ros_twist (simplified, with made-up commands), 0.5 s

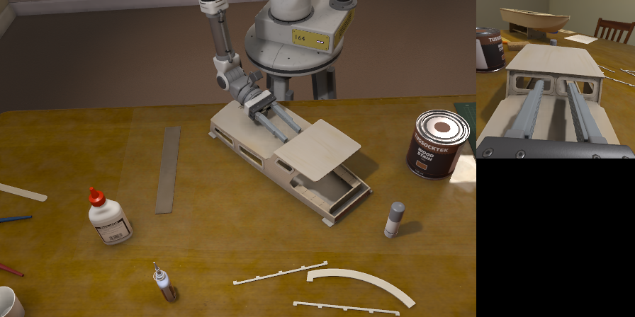R 483 197 114, 38 90 -21, 92 -39 0, 37. Camera 1225 525 942, -55 -37 -75, -46 88 -9

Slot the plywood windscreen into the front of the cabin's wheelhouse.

twist: {linear: {x: -0.035, y: -0.082, z: 0.064}, angular: {x: 0.00, y: 0.00, z: 0.00}}
gripper: {position: 0.080}
